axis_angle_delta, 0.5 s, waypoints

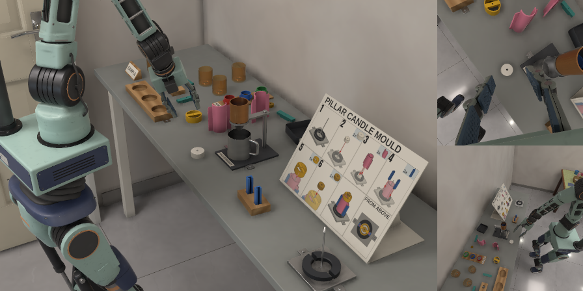R 426 8 202, 43 14 -89, 79 -52 31, 63. Base. Camera -536 -1327 1078, 54 66 -53, 77 -64 -2

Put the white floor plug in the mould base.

position: 1.1 1.0 -7.0; rotation: 0.27 0.05 -0.96 44.8
